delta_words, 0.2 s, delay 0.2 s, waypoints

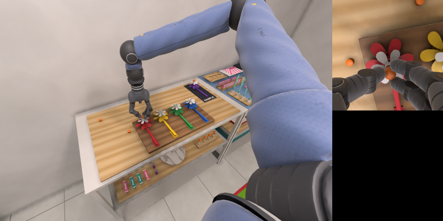R -140 545 579, 0 100 0, 96 0 28, 6, tips 0 -15 177, 15 13 178, -15 15 179. Base. Head -28 41. Camera 660, 0 66 75, 100 0 0

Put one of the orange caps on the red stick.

R down 1 tipaway 0 close 6t500503499i500498499m500496499 B500500500
